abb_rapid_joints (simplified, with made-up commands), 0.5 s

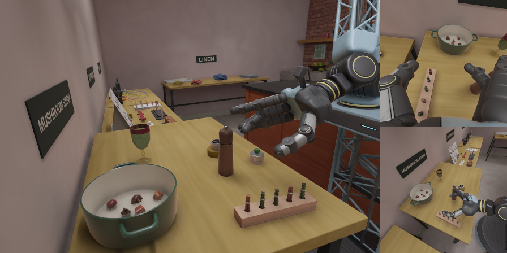R joints -20 21 19 130 49 -44 57, 693 303 186, 89 7 -46, 11 -99 5, 104, tips 0 -69 176, 30 119 162, 0 58 178, -30 119 162. Torso joints 498. Camera 960 740 384, -20 -93 -32, -97 23 -5
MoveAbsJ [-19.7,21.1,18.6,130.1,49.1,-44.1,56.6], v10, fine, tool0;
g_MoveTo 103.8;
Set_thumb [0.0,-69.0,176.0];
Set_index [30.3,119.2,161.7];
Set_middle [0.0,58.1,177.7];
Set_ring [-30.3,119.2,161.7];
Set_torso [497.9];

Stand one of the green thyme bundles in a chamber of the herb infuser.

MoveAbsJ [-20.2,28.9,18.4,122.4,54.3,-32.8,50.2], v200, fine, tool0;
g_MoveTo 68.1;
Set_thumb [0.0,-53.0,176.0];
Set_index [30.3,124.3,156.7];
Set_middle [0.0,35.9,177.7];
Set_ring [-30.3,124.3,156.7];
